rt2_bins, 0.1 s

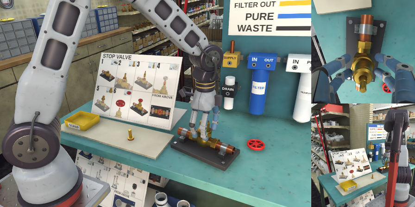R 670 -335 85, 0 0 -100, 99 -10 0, 50, tips 19 -33 147, 18 33 147, -18 33 147, -18 -33 146. Camera 20 -535 514, 78 46 -43, 47 -88 -7

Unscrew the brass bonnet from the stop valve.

0 128 128 128 128 128 86 153 128 128 128 128 128 128 128 128 128 128 128 128
